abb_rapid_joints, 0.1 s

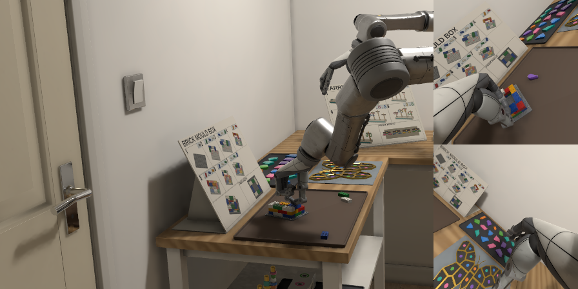R joints 35 103 -28 112 -92 58 -150, 526 -421 297, 0 0 -100, 100 0 0, 104, tips 9 -10 133, 25 112 135, 7 113 135, -11 113 131. L joints 84 50 -114 107 27 -34 89, 649 100 44, 0 0 -100, -88 48 0, 0, tips 18 -44 123, 19 -57 125, 7 -47 80, -10 -43 71. Torso joints 719. Camera 469 1637 528, 24 -95 -19, -97 -23 -6
T_ROB_R: MoveAbsJ [35.4,103.3,-27.5,112.1,-92.1,58.3,-149.6], vmax, fine, tool0;
T_ROB_R: g_MoveTo 103.7;
T_ROB_R: Set_thumb [8.8,-10.0,133.1];
T_ROB_R: Set_index [24.9,112.3,134.9];
T_ROB_R: Set_middle [6.5,112.7,135.3];
T_ROB_R: Set_ring [-11.4,113.1,131.3];
T_ROB_L: MoveAbsJ [83.6,50.0,-114.0,107.5,26.8,-33.9,89.1], vmax, fine, tool0;
T_ROB_L: g_MoveTo 0.0;
T_ROB_L: Set_thumb [18.4,-43.7,123.3];
T_ROB_L: Set_index [19.3,-56.8,124.7];
T_ROB_L: Set_middle [7.0,-46.8,79.9];
T_ROB_L: Set_ring [-10.5,-43.1,71.4];
Set_torso [718.7];

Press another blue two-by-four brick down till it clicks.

T_ROB_R: MoveAbsJ [34.9,102.8,-27.9,112.3,-93.1,57.7,-149.2], vmax, fine, tool0;
T_ROB_L: MoveAbsJ [81.3,48.6,-113.8,105.2,24.8,-33.3,89.8], vmax, fine, tool0;
T_ROB_L: g_MoveTo 0.5;
T_ROB_L: Set_thumb [19.4,-51.6,119.6];
T_ROB_L: Set_index [21.4,-48.0,119.9];
T_ROB_L: Set_middle [7.0,-46.8,75.9];
T_ROB_L: Set_ring [-10.5,-43.1,68.5];
Set_torso [726.5];
